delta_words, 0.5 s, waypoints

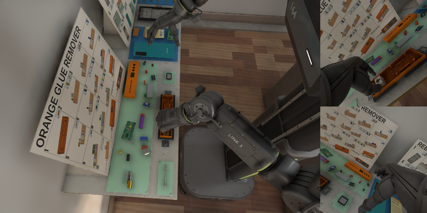R 25 543 524, -1 98 -21, -100 0 7, 81, tips 13 -10 103, 18 89 104, 3 90 105, -11 90 102, -24 88 86. L 36 645 258, 0 100 0, 100 0 -6, 14, tips 13 -20 104, 13 -58 105, 6 -36 60, -8 -34 52, -19 -34 47. Base. Camera 687, 2 89 45, 100 -2 0

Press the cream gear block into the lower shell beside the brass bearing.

R right 1t500500500i500500500m500500500r500500500l500500500 L up 1 close 7t500495500i500505500m500500502r500500503l501501503 B500500500
